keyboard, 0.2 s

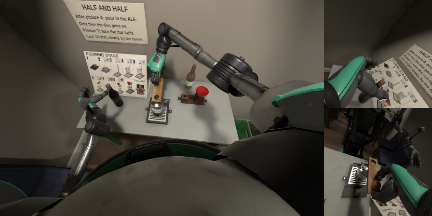R -16 452 440, 0 100 3, -49 3 -87, 40, tips 15 19 124, 24 74 125, 6 75 126, -10 41 65, -22 39 59. L -311 412 328, 11 27 96, 99 0 -11, 88, tips 15 5 124, 21 -98 126, 4 -98 125, -13 -98 121, -28 -97 106. Base. Head -14 60. Camera 704, 0 87 49, 100 0 0

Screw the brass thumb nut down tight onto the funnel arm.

R> d1 f1 x8 thumb 0 5 0 index 0 -5 0 middle 0 -5 0
